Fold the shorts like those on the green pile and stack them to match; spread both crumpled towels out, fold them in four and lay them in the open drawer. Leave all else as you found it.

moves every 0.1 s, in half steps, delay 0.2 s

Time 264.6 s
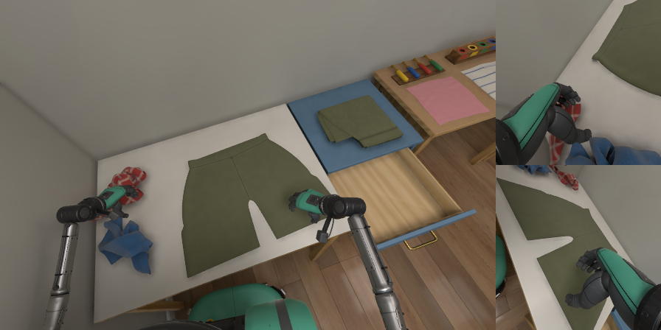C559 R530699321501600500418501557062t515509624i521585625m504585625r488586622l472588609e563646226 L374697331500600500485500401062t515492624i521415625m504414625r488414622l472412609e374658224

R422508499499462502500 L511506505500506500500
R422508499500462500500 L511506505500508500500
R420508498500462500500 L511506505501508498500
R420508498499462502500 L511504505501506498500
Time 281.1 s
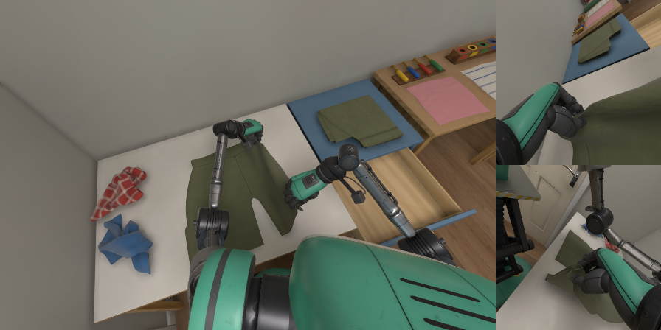C559 R527679323492600497405491470000t517550621i520568624m504561625r487561621l473563609e604676285 L492703404510599509427514433000t516467623i521453625m504454625r488453622l473451609e459671303

hold
B498503500
B495511500
B491519500
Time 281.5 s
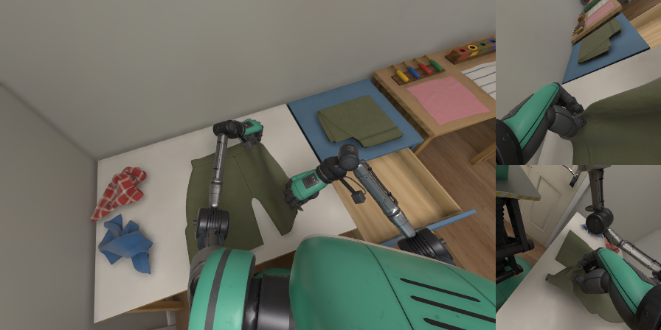C559 R527679323492600497405491470000t517550621i520568624m504561625r487561621l473563609e604676285 L492703404510599509427514433000t516467623i521453625m504454625r488453622l473451609e459671303

Rt504529481 L492498497 B487527500
L492498497501502498500 B483533500
B481539500
B480541500
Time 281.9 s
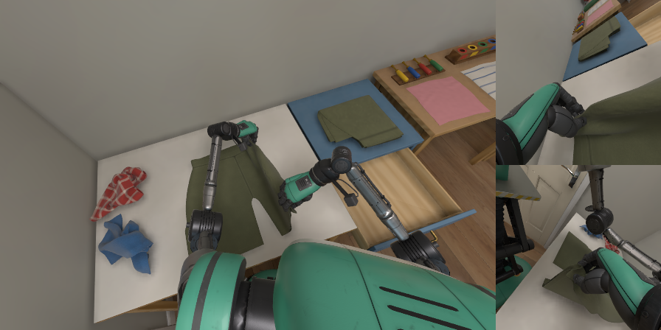C559 R520679320491600497405491470000t517550621i520568624m504561625r487561621l473563609e597676283 L486703401510599509427513433000t516467623i521453625m504454625r488453622l473451609e452671301

B479543500
B479542500
B480540500
B482536500
